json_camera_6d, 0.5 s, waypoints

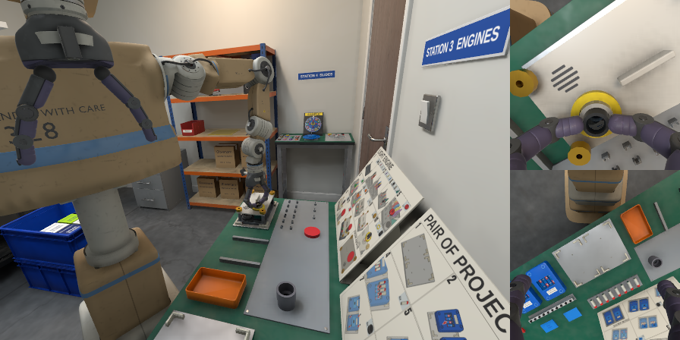R -223 -40 325, 6 94 34, 75 -27 60, 126, tips 0 -74 146, 0 74 147. L 12 140 905, 7 94 34, 72 -29 63, 21, tips 0 20 129, 0 -18 130. Base. Camera 1287, -7 -94 -34
{"right": {"position": [-0.223, -0.040, 0.325], "rotation": [-0.656, -0.219, 0.722, 0.752, -0.270, 0.601], "gripper": 0.126, "thumb": [0.000, -0.074, 0.146], "index": [0.000, 0.074, 0.147]}, "left": {"position": [0.012, 0.140, 0.905], "rotation": [-0.689, -0.199, 0.697, 0.721, -0.286, 0.631], "gripper": 0.021, "thumb": [0.000, 0.020, 0.129], "index": [0.000, -0.018, 0.130]}, "base": [0.000, 0.000, 0.000]}

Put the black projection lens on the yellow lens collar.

{"right": {"position": [-0.223, -0.040, 0.325], "rotation": [-0.656, -0.218, 0.723, 0.752, -0.270, 0.601], "gripper": 0.126, "thumb": [0.000, -0.074, 0.146], "index": [0.000, 0.074, 0.147]}, "left": {"position": [0.012, 0.141, 0.905], "rotation": [-0.689, -0.199, 0.697, 0.721, -0.285, 0.631], "gripper": 0.063, "thumb": [0.000, 0.040, 0.135], "index": [0.000, -0.039, 0.136]}, "base": [0.000, 0.000, 0.000]}
